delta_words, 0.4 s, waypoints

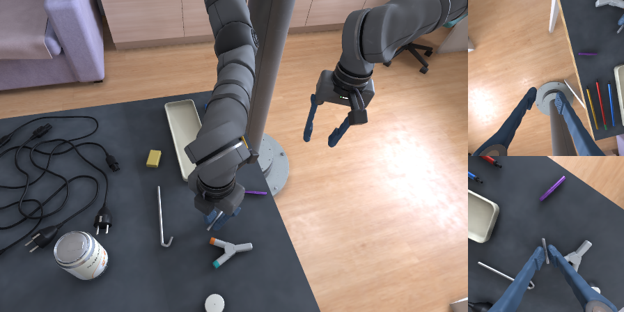R 1 582 253, 0 100 0, 82 0 -57, 7. L 239 476 422, 0 100 0, -98 0 22, 42. Camera 608, 6 80 59, 100 -8 0

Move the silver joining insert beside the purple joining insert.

R right 22 up 27 away 53 ccw 9 open 1 L right 0
